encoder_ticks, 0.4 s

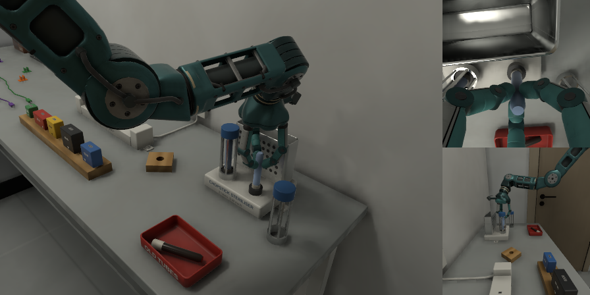R joints -27 29 68 37 -83 109, 486 275 954, 2 0 -100, 13 -99 0, 8, tips 0 -11 150, 11 6 151, -11 6 150. Torso joints 832. Base. Camera 355 -341 1352, 7 86 -51, 100 -6 4
1746,2380,2825,2471,1103,3290,8,0,-11,150,11,6,151,-11,6,150,832,0,0,2048

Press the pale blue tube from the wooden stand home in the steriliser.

1747,2378,2834,2471,1095,3296,46,0,24,122,-31,-18,105,31,-17,105,832,0,0,2048
